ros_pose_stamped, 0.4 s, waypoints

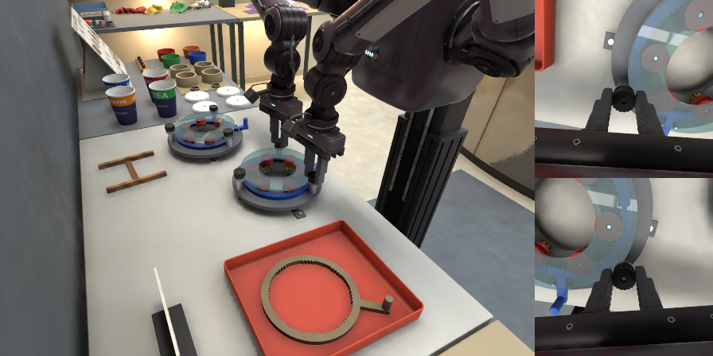R 352 -87 83, 0 0 -100, 26 -96 0, 26. L 350 84 82, 0 0 -100, 15 -99 0, 26. Base. Camera 714 591 519, -35 -73 -59, -90 43 1
right_pose: {position: {x: 0.3515, y: -0.0872, z: 0.0828}, orientation: {x: -0.991, y: -0.133, z: 0.001, w: 0.002}}
right_gripper: {position: 0.0261}
left_pose: {position: {x: 0.3502, y: 0.0841, z: 0.0816}, orientation: {x: 0.997, y: 0.073, z: 0.001, w: 0.001}}
left_gripper: {position: 0.0263}
base: {forward: 0.0000, left: 0.0000, turn_left: 0.000}

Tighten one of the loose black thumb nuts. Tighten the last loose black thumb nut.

right_pose: {position: {x: 0.3518, y: -0.0880, z: 0.0822}, orientation: {x: -0.990, y: -0.138, z: 0.002, w: 0.002}}
right_gripper: {position: 0.0411}
left_pose: {position: {x: 0.3500, y: 0.0842, z: 0.0821}, orientation: {x: 0.997, y: 0.077, z: 0.000, w: 0.001}}
left_gripper: {position: 0.0363}
base: {forward: -0.0001, left: -0.0001, turn_left: 0.000}
